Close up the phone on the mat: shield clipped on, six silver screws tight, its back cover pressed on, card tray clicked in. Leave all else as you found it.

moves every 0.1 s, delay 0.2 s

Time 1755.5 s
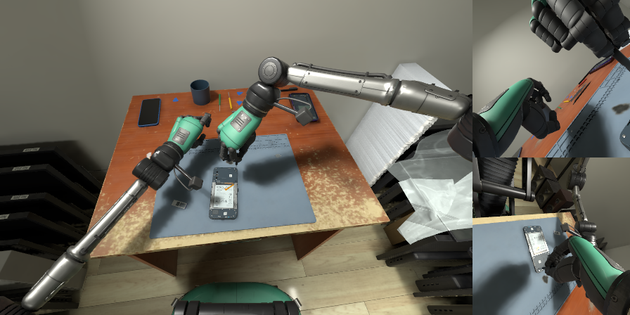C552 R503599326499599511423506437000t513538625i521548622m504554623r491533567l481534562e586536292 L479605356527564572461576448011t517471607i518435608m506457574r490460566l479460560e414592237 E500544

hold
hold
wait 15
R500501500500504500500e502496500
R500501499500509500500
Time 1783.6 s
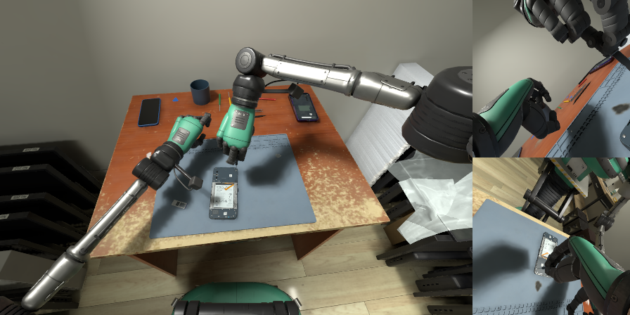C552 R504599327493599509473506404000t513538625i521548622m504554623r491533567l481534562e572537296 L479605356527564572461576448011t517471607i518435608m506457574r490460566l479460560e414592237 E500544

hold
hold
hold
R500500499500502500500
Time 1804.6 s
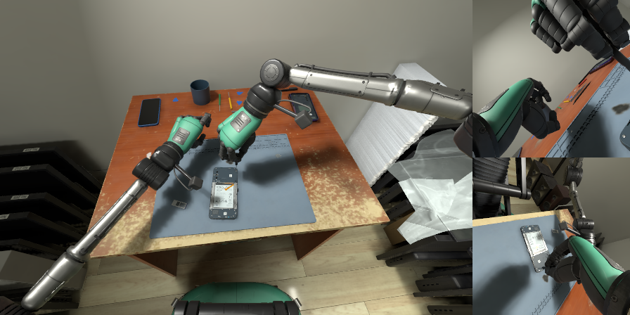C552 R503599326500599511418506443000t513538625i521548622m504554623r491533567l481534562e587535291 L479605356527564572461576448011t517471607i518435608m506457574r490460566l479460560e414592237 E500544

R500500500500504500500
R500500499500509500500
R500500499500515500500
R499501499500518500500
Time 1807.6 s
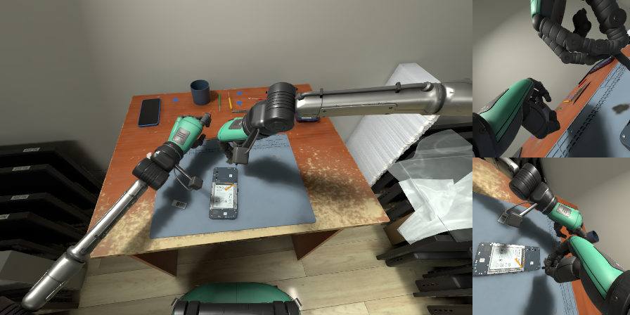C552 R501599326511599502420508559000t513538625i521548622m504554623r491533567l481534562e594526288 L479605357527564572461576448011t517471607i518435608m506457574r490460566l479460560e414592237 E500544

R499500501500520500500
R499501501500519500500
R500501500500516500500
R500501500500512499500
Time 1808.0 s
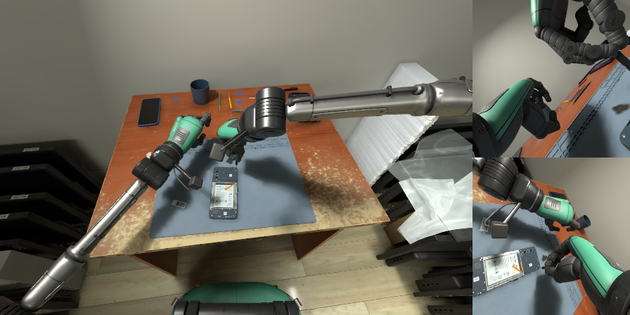C552 R501599327511599499439508579000t513538625i521548622m504554623r491533567l481534562e591527290 L479604356527564572461576448011t517471607i518435608m506457574r490460566l479460560e413592237 E500544

R500500500500507499500
hold
hold
R500501500
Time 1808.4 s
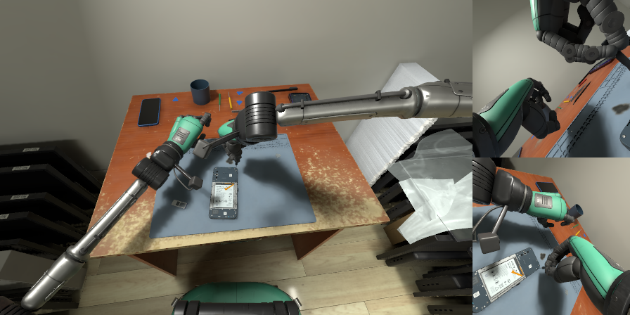C552 R501599327511599497452508587000t513538625i521548622m504554623r491533567l481534562e589528291 L479604356527564572461576448011t517471607i518435608m506457574r490460566l479460560e413592237 E500544

hold
R500501500500502500500
R500501501499506500500e496498502
R500501501499511500500
R500501501500515500500
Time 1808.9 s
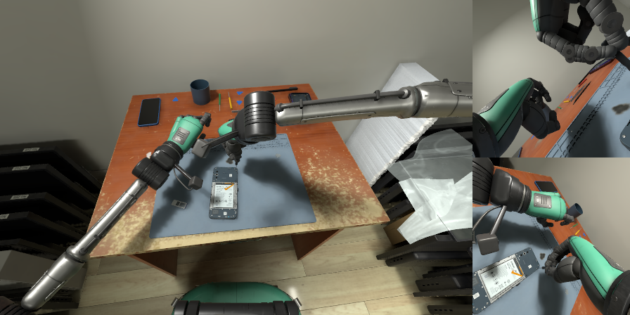C552 R501599327511599497453508588000t513538625i521548622m504554623r491533567l481534562e588528291 L479604356527564572461576448011t517471607i518435608m506457574r490460566l479460560e413592237 E500544

R500501500500516500500
R500501501500517500500
R500501501500518500500
R500501501500518500500
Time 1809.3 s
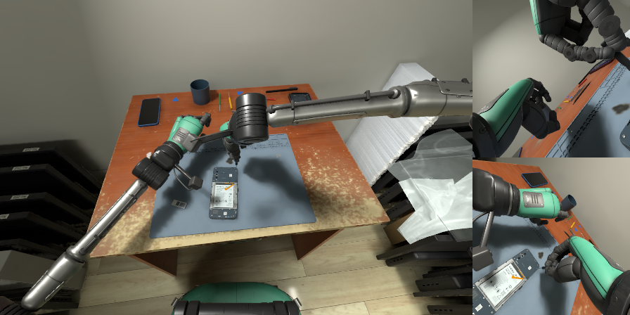C552 R501599327510599494474508596000t513538625i521548622m504554623r491533567l481534562e585529293 L479605356527564572461576448011t517471607i518435608m506457574r490460566l479460560e414592237 E500544

R500501501499517499500e486500505
R500501501499517499500
R500501501500518499500
R500501501500518500500
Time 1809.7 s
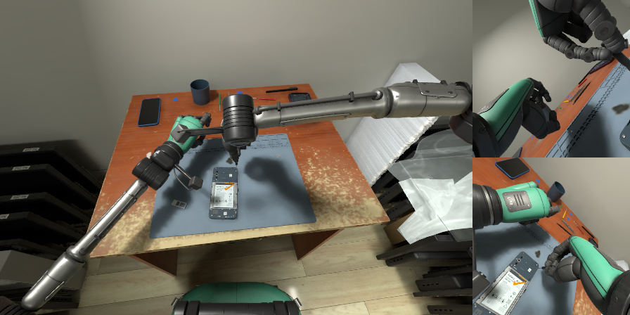C552 R501599328509599492495509599000t513538625i521548622m504554623r491533567l481534562e580529295 L479604356527564572461576448011t517471607i518435608m506457574r490460566l479460560e414592237 E500544

R501501501500518500500
R501501500499517500500
R500501500500516500500
R500501500500513500500
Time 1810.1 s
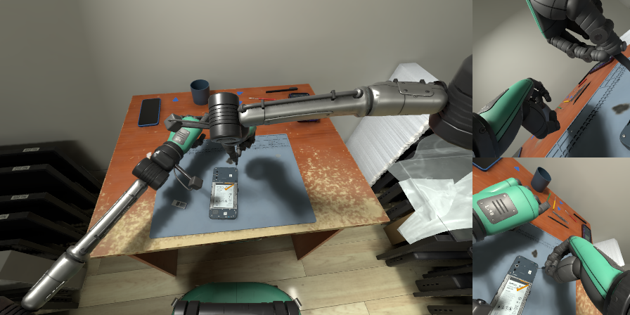C552 R501599328507599490520509598000t513538625i521548622m504554623r491533567l481534562e575531296 L479605356527564572461576448011t517471607i518435608m506457574r490460566l479460560e414592237 E500544

R500501500500509499500
R501501500499505500500
R500501500e498497501
Re499497500
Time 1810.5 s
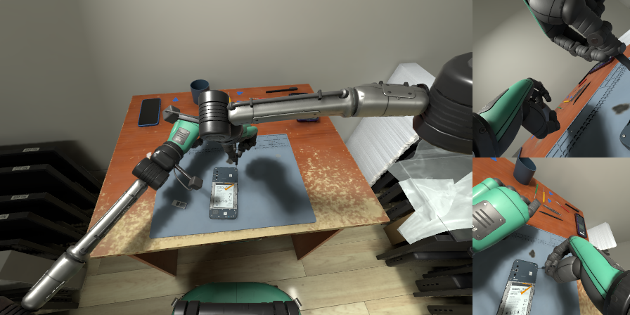C552 R501599328505599489535508593000t513538625i521548622m504554623r491533567l481534562e572533297 L479605356527564572461576448011t517471607i518435608m506457574r490460566l479460560e414592237 E500544

hold
hold
R500501500500504500500
R500501500500508500500
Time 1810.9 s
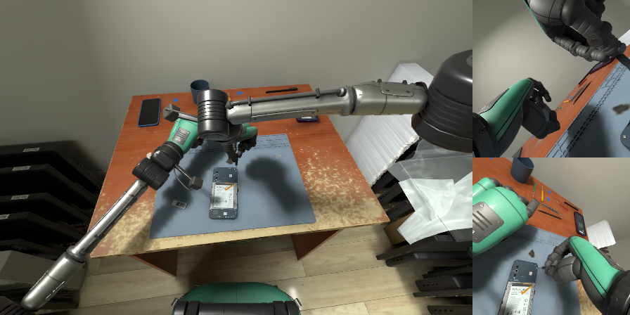C552 R501599329505599488536509593000t513538625i521548622m504554623r491533567l481534562e572532297 L479605356527564572461576448011t517471607i518435608m506457574r490460566l479460560e414592237 E500544

R500501500500513499500
R501501500500516499500
R501501501500517500500
R501501501499517500500
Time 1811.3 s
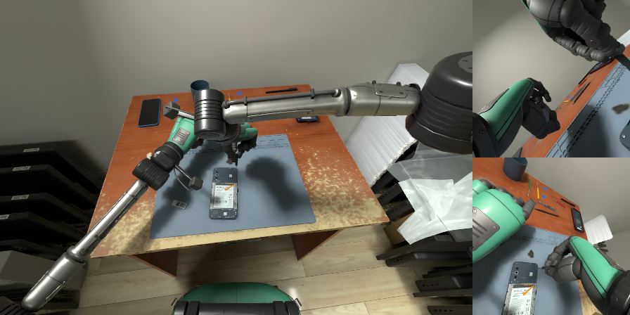C552 R501599329504599488550508586000t513538625i521548622m504554623r491533567l481534562e569533297 L479605357527564572461576448011t517471607i518435608m506457574r490460566l479460560e414592237 E500544

R501501500499518500500
R500501500500518500500
R501501501500518500500e489502501
R501501501500517500500e489496502
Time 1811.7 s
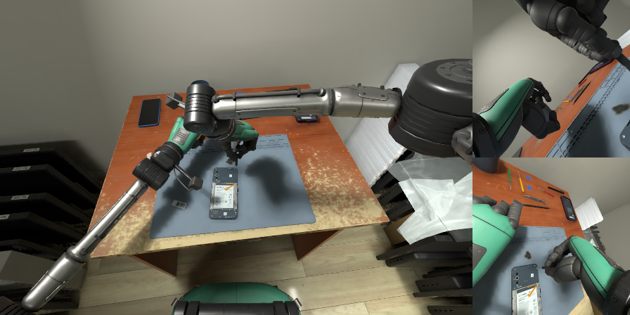C552 R501599329501599487567509574000t513538625i521548622m504554623r491533567l481534562e565536298 L479605357527564572461576448011t517471607i518435608m506457574r490460566l479460560e414592237 E500544

R501501500499517499500e488492502
R500501500499517500500e488490502
R501501500500518500500e489491501
R501501500500517500500
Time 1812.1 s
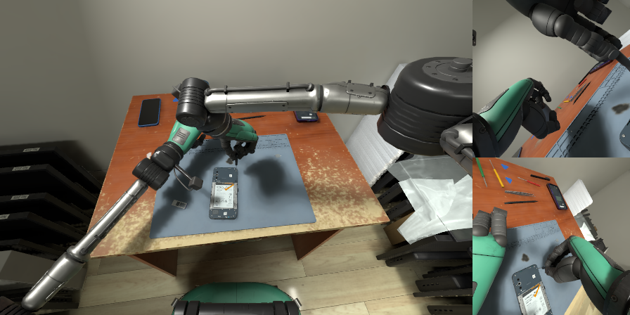C552 R501599329498599487584509553000t513538625i521548622m504554623r491533567l481534562e560533298 L479605357527564572461576448011t517471607i518435608m506457574r490460566l479460560e414592237 E500544

R501501500500515500500
R501501500499512500500e494498501
R501501500500507500500
hold
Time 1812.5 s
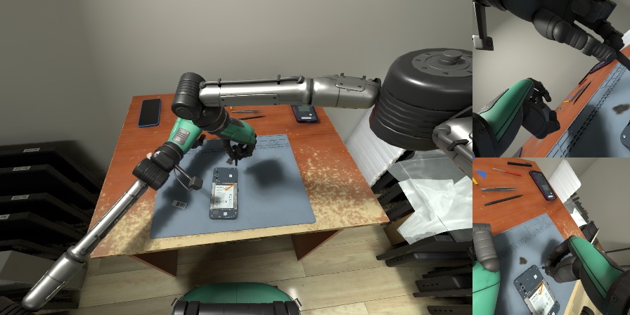C552 R502599330495599488593509535000t513538625i521548622m504554623r491533567l481534562e558533298 L479605357527564572461576448011t517471607i518435608m506457574r490460566l479460560e414592237 E500544

hold
hold
hold
R500500500499501500500
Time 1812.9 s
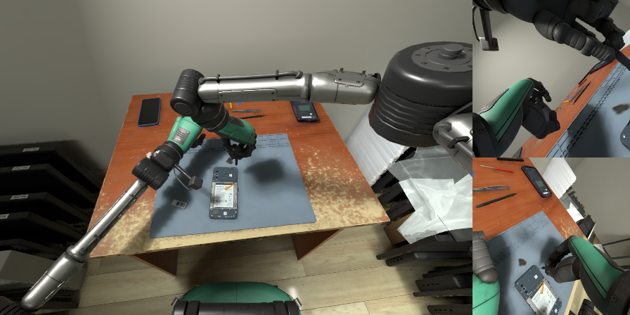C552 R502599329495599488594509533000t513538625i521548622m504554623r491533567l481534562e557531298 L479604356527564572461576448011t517471607i518435608m506457574r490460566l479460560e414592237 E500544

R500498501
R499498501500498500500
R499497500501492500500
R499498499501481500500
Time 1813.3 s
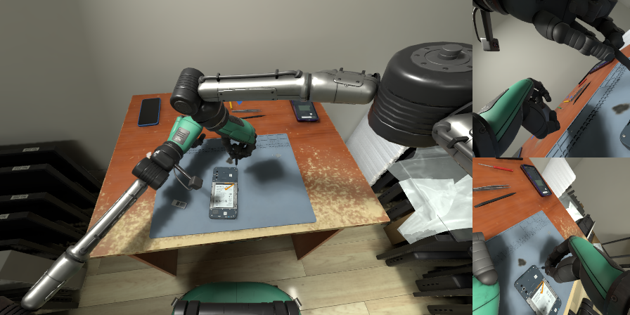C552 R502598330495599487594509533000t513538625i521548622m504554623r491533567l481534562e557531298 L479605356527564572461576448011t517471607i518435608m506457574r490460566l479460560e414592237 E500544

R498498499500469500500e512488500
R497499499500456500500
R497499498501447501500e528483497
R498500496501442501500
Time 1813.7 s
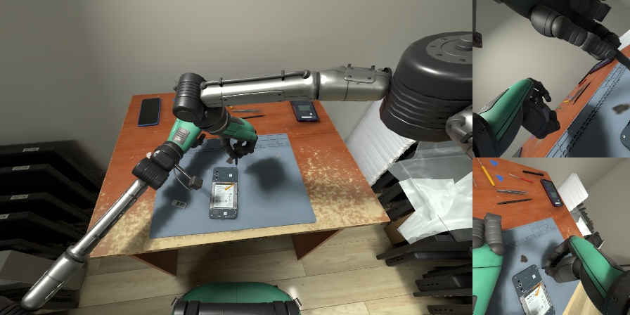C552 R501598329501599487567509573000t513538625i521548622m504554623r491533567l481534562e562527298 L479604356527564572461576448011t517471607i518435608m506457574r490460566l479460560e414592237 E500544

R498499496501441501500e540485492
R499499495501441501500e540488490
R499499495501441501500e541490487
R500500495500441501500e540493485
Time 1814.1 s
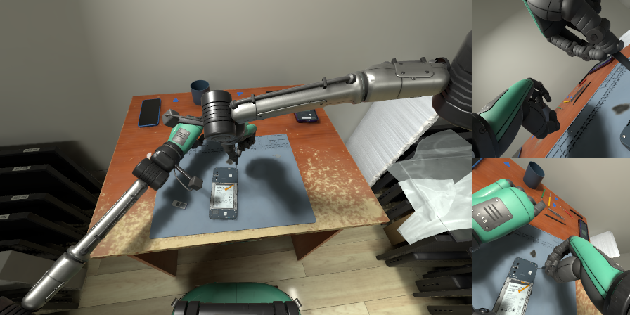C552 R501598328509599491503509600000t513538625i521548622m504554623r491533567l481534562e576522296 L479605357527564572461576448011t517471607i518435608m506457574r490460566l479460560e414592237 E500544

R501499496500441501500e534494485
R502500497501446501500e526491487
R503499498501452501500
R503499499500457501500
